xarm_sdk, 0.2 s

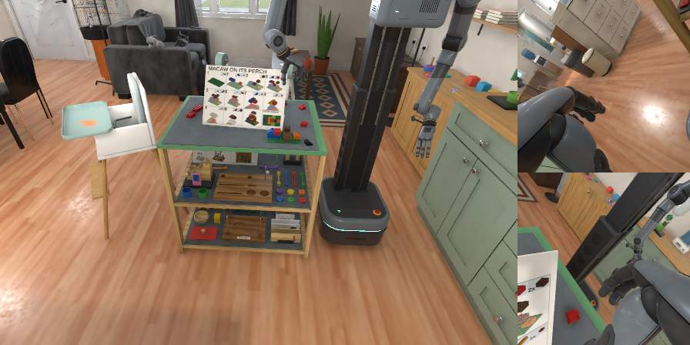R 117 -481 1051, 1 0 -100, -36 93 -1, 60, tips 17 8 124, 27 84 124, 6 85 124, -13 40 66. L 112 261 686, 20 14 -97, -85 52 -9, 96, tips 17 13 122, 29 -106 123, 6 -107 125, -18 -107 121. Base. Camera 1517 -605 1520, -81 -1 -59, -3 100 2
right.set_servo_cartesian([117.4, -481.4, 1051.2, -179.6, 0.3, -158.6])
right.set_gripper_position(527)
right.move_thumb(16.7, 8.4, 123.6)
right.move_index(27.0, 84.3, 124.4)
right.move_middle(5.6, 84.5, 124.4)
right.move_ring(-13.1, 40.2, 66.2)
left.set_servo_cartesian([111.8, 260.7, 686.3, -174.5, 12.9, -120.4])
left.set_gripper_position(850)
left.move_thumb(16.9, 12.7, 121.9)
left.move_index(29.1, -106.0, 123.5)
left.move_middle(5.6, -107.0, 124.6)
left.move_ring(-18.0, -107.0, 121.0)
base.move(0.0, 0.0, 0.0)

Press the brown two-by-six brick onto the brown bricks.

right.set_servo_cartesian([73.8, -461.1, 1081.1, -180.1, 0.2, -150.6])
right.move_thumb(16.8, 7.9, 123.6)
right.move_index(26.7, 84.9, 124.3)
right.move_middle(5.6, 84.2, 124.4)
right.move_ring(-13.4, 40.1, 65.5)
left.set_servo_cartesian([111.7, 260.9, 686.3, -174.5, 12.9, -120.4])
left.move_middle(5.6, -106.9, 124.6)
